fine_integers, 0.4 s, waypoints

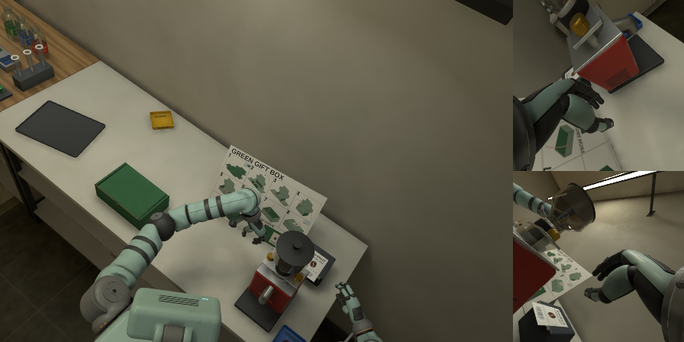R 570 -258 1080, 49 69 -53, 30 43 85, 25, tips 12 21 105, 18 59 105, 3 59 105. L 564 92 1026, -6 23 -97, -25 94 24, 31, tips 13 -18 105, 18 -61 105, 4 -61 106. Base. Camera -165 -151 2316, 59 24 -77, 57 -80 19
57005,-25847,108016,7553,24006,13302,2534,1246,2070,10450,1756,5855,10549,333,5873,10491,56392,9159,102584,4013,-30609,-3761,3066,1274,-1776,10472,1766,-6089,10533,367,-6115,10553,0,0,0

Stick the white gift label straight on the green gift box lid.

60019,-21812,95657,7431,23387,14050,2544,1256,2037,10456,1753,5874,10553,335,5881,10489,56429,9176,102550,4013,-30606,-3763,3098,1287,-1741,10478,1764,-6073,10584,370,-6135,10559,-5,-18,-1
